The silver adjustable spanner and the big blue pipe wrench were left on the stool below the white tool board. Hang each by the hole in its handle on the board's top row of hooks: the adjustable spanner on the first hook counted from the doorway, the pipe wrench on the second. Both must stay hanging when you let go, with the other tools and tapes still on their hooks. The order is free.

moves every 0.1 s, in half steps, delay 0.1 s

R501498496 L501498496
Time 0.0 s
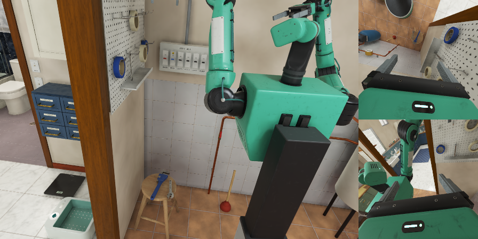C529 R621510532412533466469514594110e709575546 L484508557499600500400499500110e542496497

L507508496500502500500
L513522494500504500500
L525542493500506500500
L535560492498508501500
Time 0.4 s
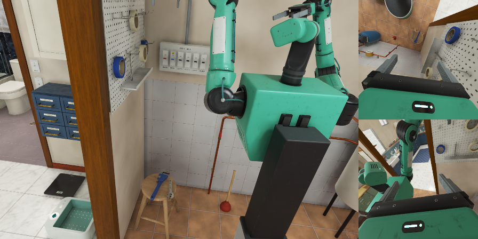C529 R621510532412533466469514594110e709575546 L485512557499600500400499502110e544496497

R503500497 L541576499496512501500e562500497
L540590509497516503500e556504501
L532596524495516505500e544514517
L520596540493518506496e529524536
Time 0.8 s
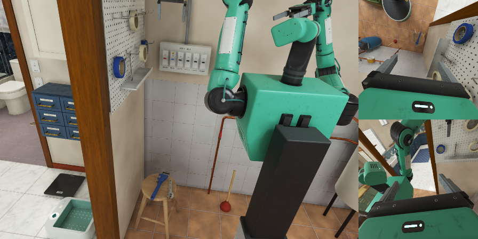C529 R622511531412533466469514594110e709575546 L494529558498600498401498511110e557496495

L507590554494520508500e514528550
L498588565492520508500e504532559
L496586568493520510500e497538563
L496584566493518510496e495542562
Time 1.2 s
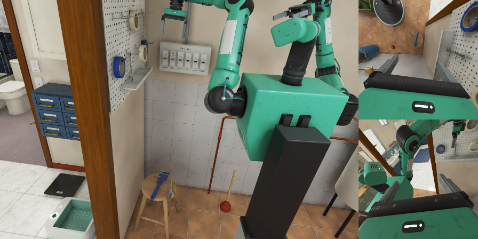C529 R622511532412533466469514594110e709575546 L495549571491599493403493525106e562501503

L496584561494520510500e496544561
L494586560494520510500e496546561
L493590558495520512500e496548559
L492590558495518512495e498556561
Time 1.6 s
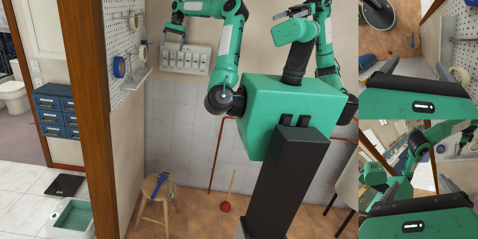C529 R622511531412533466469514594110e709575546 L494568585483598490409488539102e562509515

L491592557495520512500e503564563
L490594553495520512500e502564560
L489596551496520514500e499562554
L488594547496520514496e496564551
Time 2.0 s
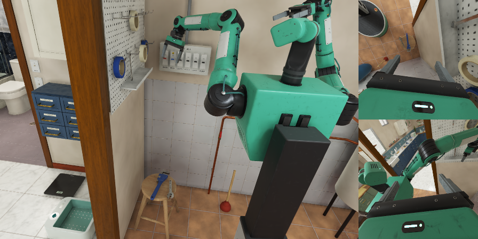C529 R622511532412533466469514594110e709575546 L492588597473595488417483553097e562521527

L487596543497520513500e497568549
L487596543497520513500e497570547
L489598543498520515500e496572545
L489600541498520515496e497576542
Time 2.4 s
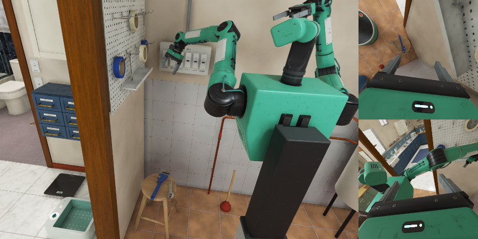C529 R622511532412533466469514594110e709575546 L490606606463592490426477564093e562534537

L490602538498522515500e499578540
L489600536498522515500e500582537
L487600535499522517500e500588535
L484602532499522519495e499592532
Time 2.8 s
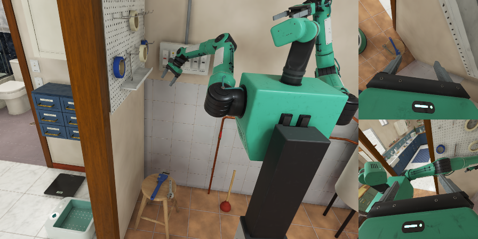C529 R622511532412533466469514594110e709575546 L488631616451587495442471576089e563548544

L481602530499522519500e497596528
L478602527499522519500e494600524
L473602522500524521500e495600518
L468602517500526523495
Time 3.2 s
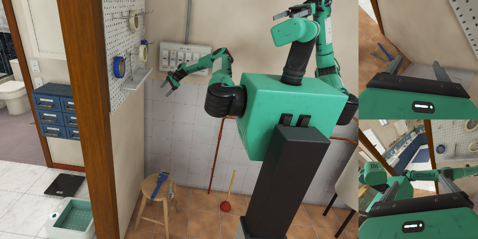C529 R622511532412533466469514594110e709575546 L484653623439579503459465584084e563567550

L465598514503526524500
L464598512503526524500
L463598508501528525500
L462596505503528524495
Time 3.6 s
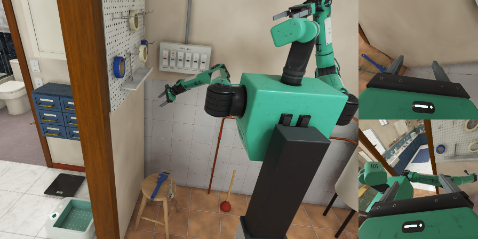C529 R622511532412533466469514594110e709575546 L477675627428568516482460590079e564589551

L466594497503530524500
L469592492500532523497
L476588488500534521500
L481584483500534521497
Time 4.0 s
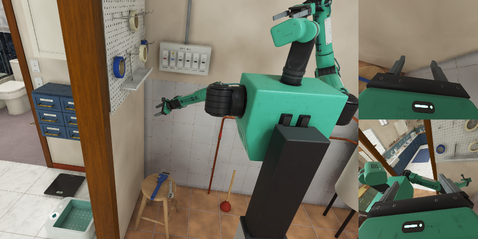C529 R622511532412533466469514594110e709575546 L470696627424556533509459591071e563613548

L485580477499534519500
L490576474497536518497
L498570469494536516500
L505566465494536514497
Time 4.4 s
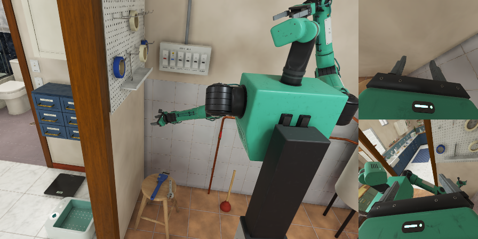C529 R622511532412533466469514594110e709575546 L468714622428547551537464586065e562638537

L512558461491536511500
L517554458488536510500
L523544456488536508500e497574424
L528540453487534506495e499568421
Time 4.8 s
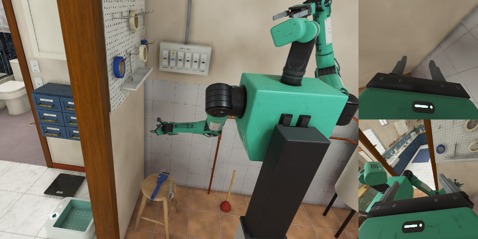C529 R622511532412533466469514594110e709575546 L470726614440546565561474575062e562656522

L534532451485534504500
L536524452485534504500
L529516463488526503500
L514506482494514502500e490522465
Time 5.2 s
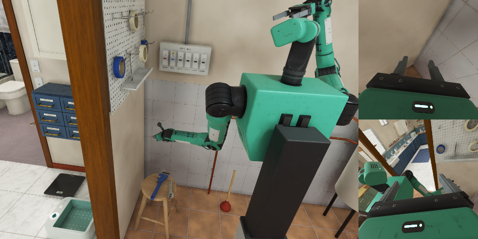C529 R622511531412533466469514594110e709575546 L477733604455552572578484560057e564669506

Le481516478
L509502487496508501497
L526506468490520501500e497524453
L542510449484530500497e494536429
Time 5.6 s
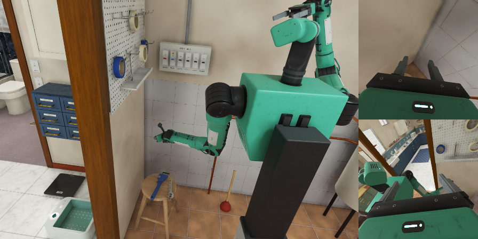C529 R621511532412533466469514594110e709576546 L480734602460555574582486555054e563673499

L548506441480532502500e493534425
L552504440478532502497e494528427
L554500441479532500500e490524428
L555498439477532500500e494520433
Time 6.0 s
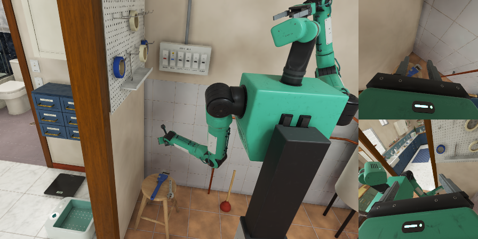C529 R622510531412533466469514594110e709575546 L490735589476566572593494536049e563680484

L557494436477532500500
L557492436477530500496
L555492439477528500500e503508453
L547492447481524499500e491508455
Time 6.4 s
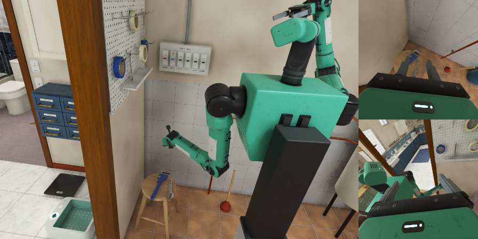C529 R622511532412533466469514594110e709576546 L502734576491577563599499515045e564683470

L532494460485520500500
L520496476492512500500
L507498490
hold
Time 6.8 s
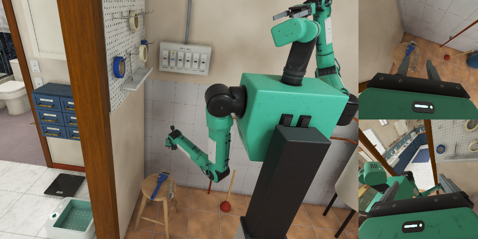C529 R622511531412533466469514594110e709576546 L508734569498582557600500503045e563684462

hold
hold
hold
hold
L499496496
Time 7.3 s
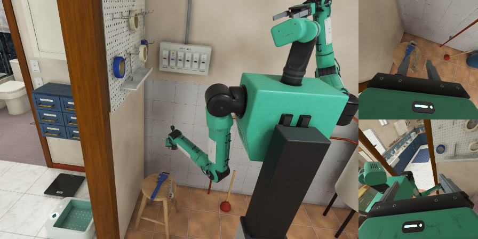C529 R622511532412533466469514594110e709576546 L508734569498582557600500503045e563684462

hold
hold
hold
R499500496 L499500498
R499504496e498508501 L499506498e497508503
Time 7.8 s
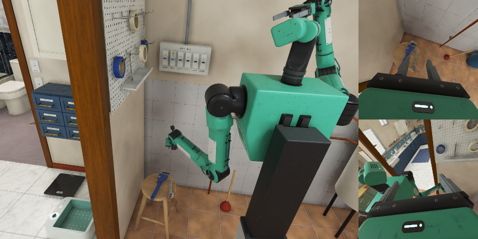C529 R622511532412533466469514594110e709576546 L508733569498582557600500503045e563684462

R499512496e498516501 L499512498e497516503
R499520496e498524501 L501520498e497522503
R499526496e498530501 L499526498e499528504
R501534498e500538500 L499534498e499536504
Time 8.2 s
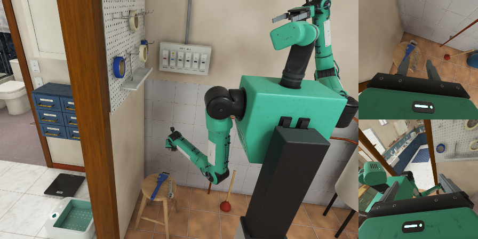C529 R622514531412533466469514594110e709578546 L508737569498582557600500503045e563687462

R501540498e500544500 L499538498e497542505
R499546496e500548500 L501544498e497542505
R499552496e502554499 L499552498e497542505
R499548496e502550499 L499550498e497542505
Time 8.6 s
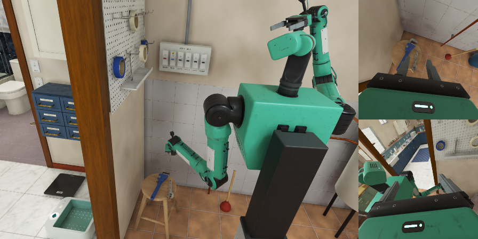C529 R622524532412533466469514594110e709587546 L508746569498582557600500503045e563695462

R499542496e498544501 L499540498e497542505
R499538496e498542501 L499536498e499542504
R499542496e498546501 L499542498e499542504
R501540496e498544501 L500540500e497542505
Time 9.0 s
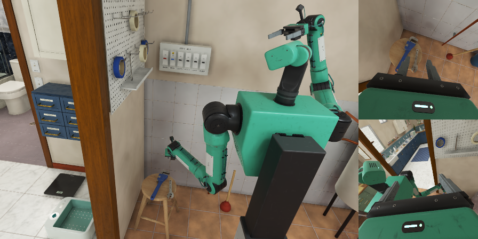C529 R622533532412533466469514594110e710597546 L508756569498582557600500503045e563704462

R501540496e498544501 L500540500e497542505
R499542496e500544500 L499540498e499542504
R499540496e500544500 L499540498e499542502
R499538496e498542501 L501538498e499542502
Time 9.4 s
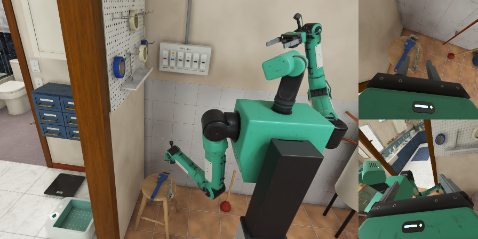C529 R622542532412533466469514594110e710606546 L508765569498582557600500503045e563713462

R499540496e498544501 L499540498e499542504
R499540496e498544501 L499540498e499542504
R499540498e500544500 L499540498e499542504
R499538498e500542500 L499538498e499542502
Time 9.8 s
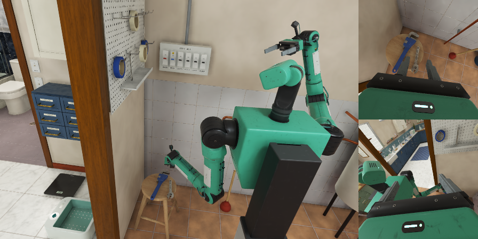C529 R622551531412533466469514594110e710615546 L508774569498582557600500503045e563722462

R499542496e500546500 L499542498e497542503
R501542496e498546501 L499542498e497542505
R501540496e498544501 L501540498e499542504
R499538496e498542501 L502538499e499542504
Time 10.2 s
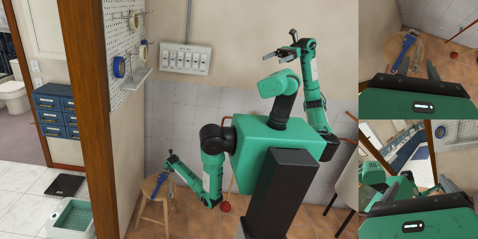C529 R622560531412533466469514594110e710624546 L508783569498582557600500503045e563731462

R499542496e500544500 L500542500e499542504
R499542498e500544500 L499540498e497542505
R499542498e500546500 L499542498e499542502
R499540496e498544501 L499540498e499542502
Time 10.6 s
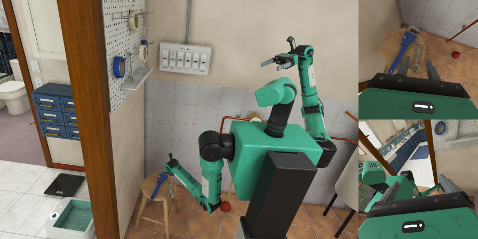C529 R622569532412533466469514594110e710633546 L508792569498582557600500503045e563740462

R499540496e498544501 L499540498e499542504
R499540496e498544501 L499540498e499542504
R499540498e500544500 L500540500e499542504
R499538498e500542500 L500538500e497542503
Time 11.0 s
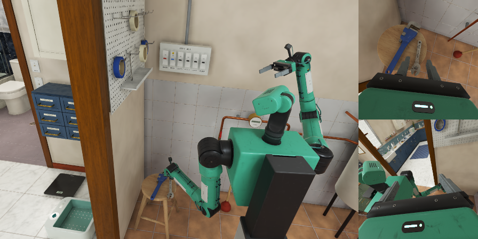C529 R622578531412533466469514594110e709642546 L508801569498582557600500503045e563749462

R501542496e500544500 L499540498e497542503
R501538496e498542501 L499538498e499542502
R499540496e498544501 L499540498e499542504
R499540498e498544501 L501540498e499542504
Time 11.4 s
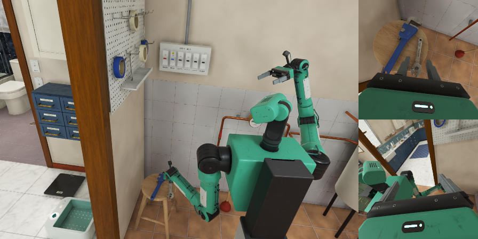C529 R622586531412533466469514594110e710651546 L508808569498582557600500503045e563758462

R499542498e500546500 L499542498e499542502
R499542498e500546500 L500542500e499542502
R499538496e498542501 L500536500e499542504
R499532496e496536501 L499530498e499542504
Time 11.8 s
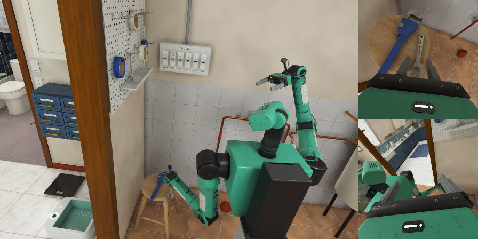C529 R622596532412533466469514594110e710660546 L508819569498582557600500503045e563767462

R499524496e496528501 L499524498e499536502
R499516496e498520501 L499516498e499524502
R499508498e498512501 L499510498e499512502
hold
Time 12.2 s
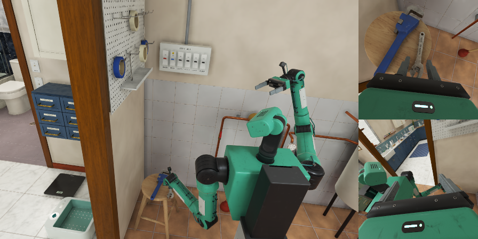C529 R622601531412533466469514594110e709665546 L508823569498582557600500503045e563774462

L502500499
hold
hold
hold
L500516506
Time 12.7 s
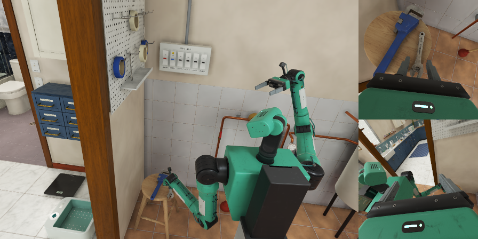C529 R622601532412533466469514594110e709666546 L508823569498582557600500503045e563775462

L502532514
L504548520
L505556524
L505554524
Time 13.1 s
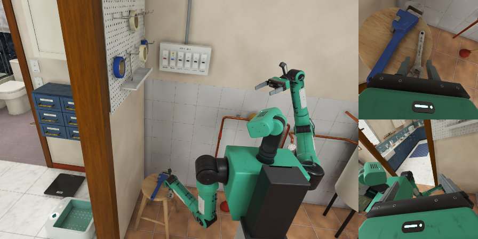C529 R622601532412533466469514594110e709666546 L509831572498582557600500503045e562775464

L503544524
L502538520
L501532518
L499526517
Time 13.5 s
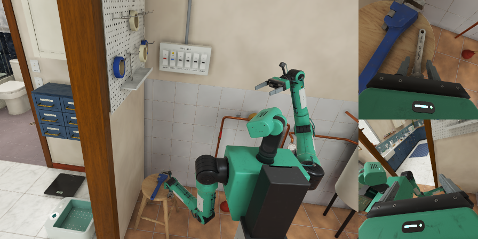C529 R622601532412533466469514594110e709666546 L510841577498582557600500503045e560774470

L498522515
L498512509
hold
hold
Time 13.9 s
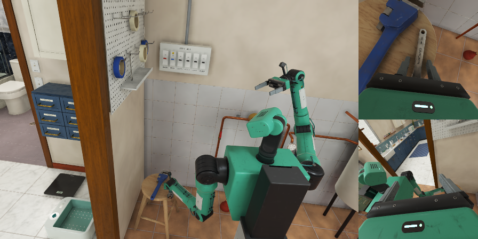C529 R622601532412533466469514594110e709666546 L509845580498582557600500503045e558774473

L501500498499500498460
L501500498499500498460
L499498498500500500460
L502498499500500500477
hold
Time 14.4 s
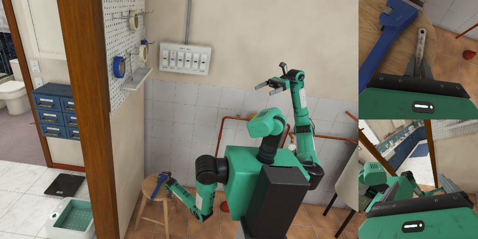C529 R622601532412533466469514594110e709666546 L510845580498583556600500503020e557774473

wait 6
L500500500
hold
hold
hold
L500482500e499500496
L502462499e505500495
L500432500e513500494
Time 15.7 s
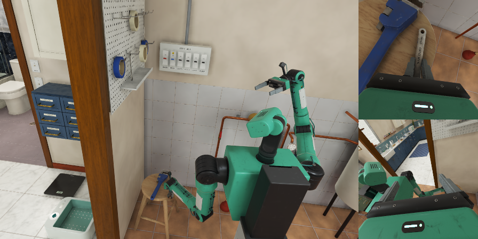C529 R621601532412533466469514594110e709666546 L510843580499583556600499503020e558774473

L500412500502500501500e518498497
L492394508507500502500e514498498
L486388518514500504500e507498502
L476396532524500506500e497500503
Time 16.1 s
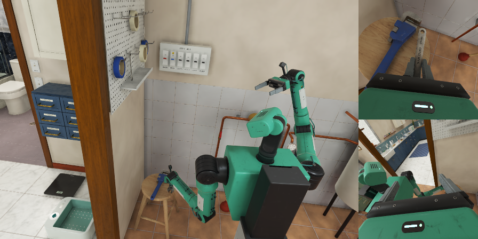C529 R622601532412533466469514594110e709666546 L509825581498581559600500503020e561774471

L468410542533500507500e487502504
L464426548538500510500
L464438548539500512500
L466440547539498512500
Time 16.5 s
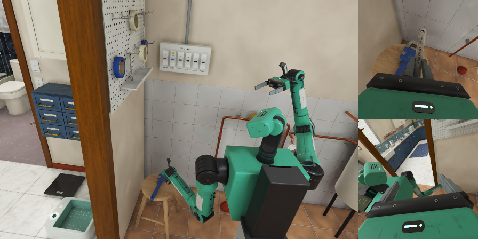C529 R621601532412533466469514594110e709666546 L502808590493564576600505504020e559774472

L466436547539496512500
L470434548537494512500
L472430547537492514500
L474426547537490514500
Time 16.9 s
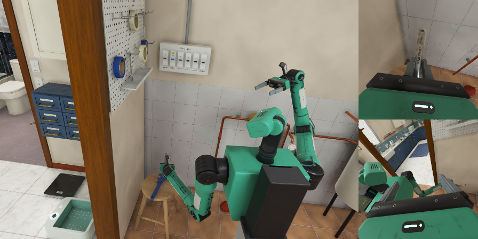C529 R621601532412533466469514594110e709666546 L495795601486541590599513510020e554774473

L475422544535486515500
L479418543533484514500e484494523
L485416542533482514500
L486412539531480514500
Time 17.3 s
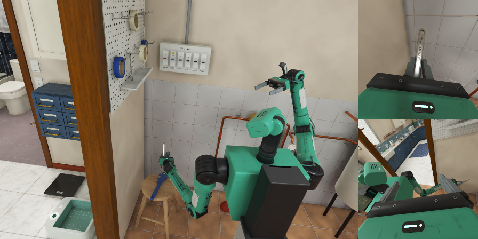C529 R621601532412533466469514594110e709666546 L490779611473515595595518524020e550773477

L488410539530478512500
L489406536530476512500
L493404533530474510500
L494398531527474509500
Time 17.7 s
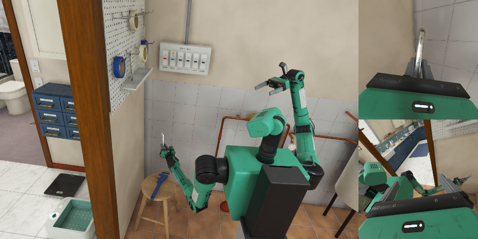C529 R621601532412533466469514594110e709666546 L488760620457491590588519544020e551771485

L496392528527472509500
L494388524527472507500
L493384521526472503500
L495380518523472502500
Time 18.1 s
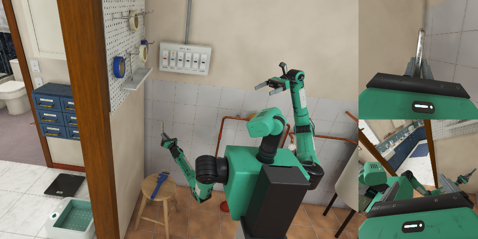C529 R621601532412533466469514594110e709666546 L486738626441472576576513564020e557765499

L496380516521472500500
L497380513520474498500e536436577
L498382509518476499500e535432571
R501498496 L497380505516476498500e532428568
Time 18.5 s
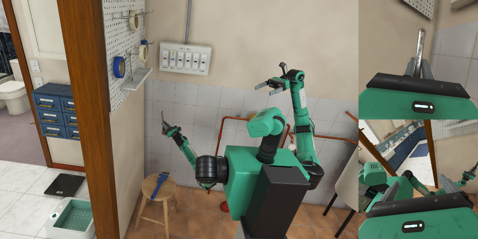C529 R622601532412533466469514594110e709666546 L485714630428462558562502579020e566753514

L497380503513478496500
L498382499511480495500
L497382497509480495500
L498384494507482494500
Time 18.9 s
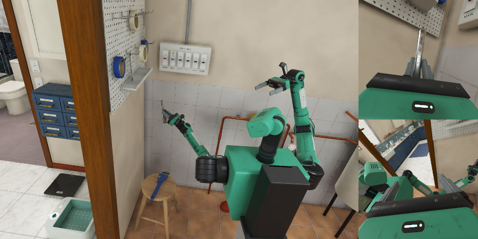C529 R622601532412533466469514594110e709666546 L485689630418460542548493587020e573737528

L500382492507482494500e500432544
L501382489506484492500e484444538
L499384488504484493500e472450535
L500382485502486493500e470446535
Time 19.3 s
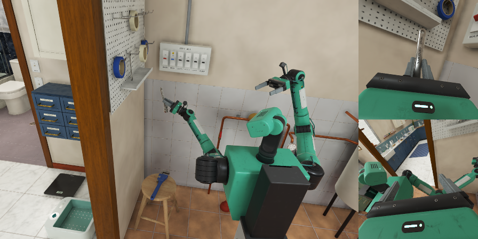C529 R622601532412533466469514594110e709666546 L485665629412464530536487592020e575723537

L501384483502488491500e474442532
L503384481502488491500e476436532
L503386481500490492500e486426531
L504386476500490492500e497414528
